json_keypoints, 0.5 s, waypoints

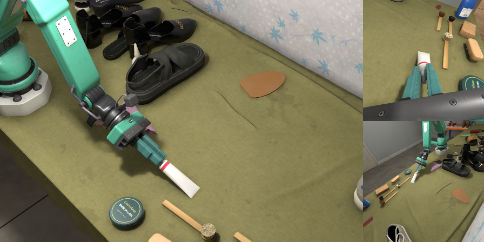R 513 96 61, 86 16 -48, 38 -83 41, 13. Camera 1246 -366 1065, -56 42 -72, 67 74 -9
{"arm": {"points": [409.7, 77.0, 117.9, 507.2, 110.0, 54.1, 519.6, 82.9, 67.3]}}

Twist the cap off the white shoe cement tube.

{"arm": {"points": [406.0, 78.2, 112.1, 505.3, 97.8, 46.9, 514.6, 99.8, 64.7]}}
